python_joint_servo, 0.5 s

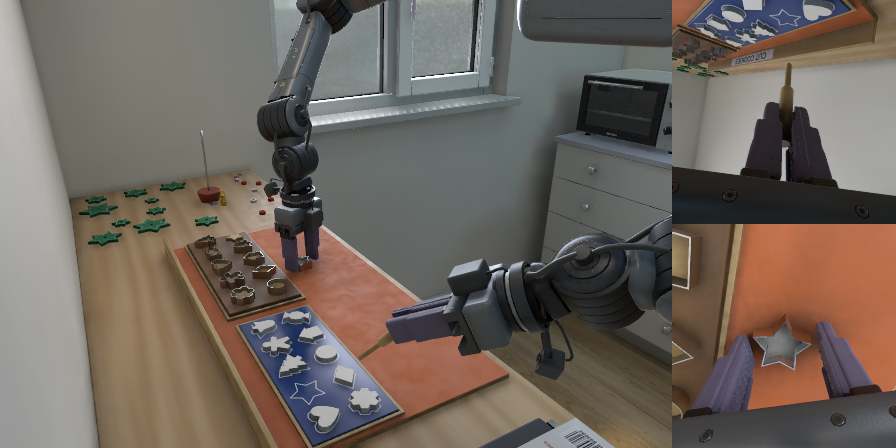R joints 65 60 -112 95 -47 -16 6, 362 -379 26, -1 0 -100, -91 -42 0, 55. L joints 64 53 -120 110 19 -9 60, 449 89 167, 51 -72 -47, 82 57 1, 11. Torso joints 767. Base. Camera 744 485 499, -44 -81 -39, -88 48 -3
right.servo_j([1.129, 1.045, -1.956, 1.658, -0.817, -0.271, 0.113])
right.gripper.move(0.055)
left.servo_j([1.109, 0.926, -2.090, 1.917, 0.324, -0.149, 1.039])
left.gripper.move(0.011)
torso.move(0.767)
base.move(0.000, 0.000, 0.000)

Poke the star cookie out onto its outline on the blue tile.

right.servo_j([1.127, 1.044, -1.955, 1.656, -0.816, -0.271, 0.118])
right.gripper.move(0.015)
left.gripper.move(0.000)
